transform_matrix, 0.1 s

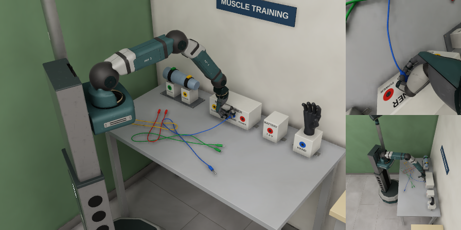R 692 55 52, 53 -47 -70, -29 68 -67, 1, tips 20 36 105, 19 58 108, 6 45 63. Base. Camera -254 -1352 1228, 33 76 -56, 90 -44 -6
matrix: -0.794 -0.290 0.535 0.692 -0.564 0.681 -0.467 0.055 -0.229 -0.672 -0.704 0.052; gripper: 0.001; thumb: 0.020 0.036 0.105; index: 0.019 0.058 0.108; middle: 0.006 0.045 0.063
base: 0.000 0.000 0.000

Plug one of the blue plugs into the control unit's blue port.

matrix: -0.795 -0.285 0.536 0.691 -0.560 0.683 -0.469 0.053 -0.233 -0.673 -0.702 0.054; gripper: 0.000; thumb: 0.020 0.056 0.092; index: 0.023 0.037 0.093; middle: 0.006 0.045 0.062
